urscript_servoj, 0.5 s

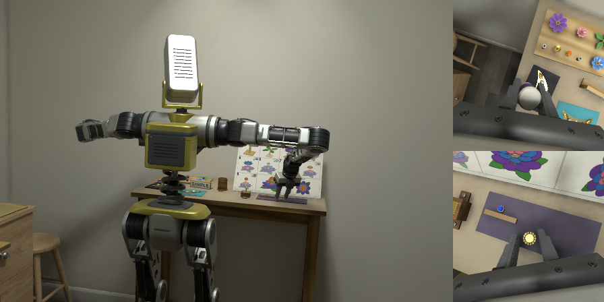R joints 75 94 -100 116 -96 40 -9, 384 -383 26, 40 24 -88, 50 -87 0, 34. L joints 63 64 -58 125 -116 92 61, 435 266 139, 38 5 -92, 11 -99 0, 30. Torso joints 423. Base. Camera -1604 -521 492, 97 20 -14, 21 -98 5
servoj([1.3144, 1.6375, -1.7433, 2.0183, -1.6668, 0.6956, -0.1556]) # right
rq_move(175) # right
servoj([1.0972, 1.1120, -1.0041, 2.1763, -2.0176, 1.6123, 1.0613]) # left
rq_move(186) # left
set_torso([0.423])
set_base([0.000, 0.000, 0.0000])

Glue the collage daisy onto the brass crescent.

servoj([1.3043, 1.6315, -1.7508, 2.0114, -1.6732, 0.6782, -0.1549]) # right
rq_move(206) # right
rq_move(191) # left
set_base([0.000, 0.000, 0.0001])
